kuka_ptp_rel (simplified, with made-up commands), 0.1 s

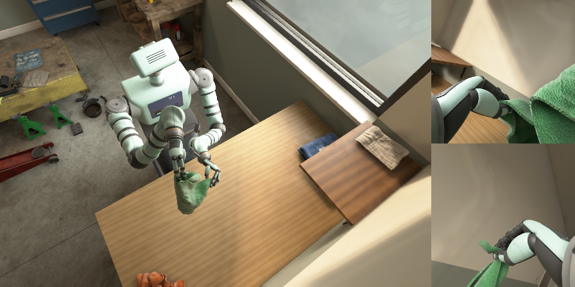R joints 95 22 -19 87 35 -131 92, 587 -128 657, 73 -21 -65, 56 -38 74, 1, tips 11 28 105, 18 40 105, 3 42 107. L joints 45 4 -30 107 -4 -82 140, 575 -20 373, 74 -65 -20, -68 -72 -16, 0, tips 13 -31 105, 19 -43 106, 4 -43 106. Torso joints 300. Base. Camera 855 -188 1342, -40 27 -88, 51 86 3

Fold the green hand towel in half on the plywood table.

R: PTP_REL {A1 -1.60, A2 0.38, A3 1.71, A4 1.97, A5 0.54, A6 -0.34, A7 0.72}
R: GRIP(0.0)
L: PTP_REL {A1 1.87, A2 2.75, A3 -0.10, A4 1.91, A5 4.47, A6 -3.86, A7 -0.62}
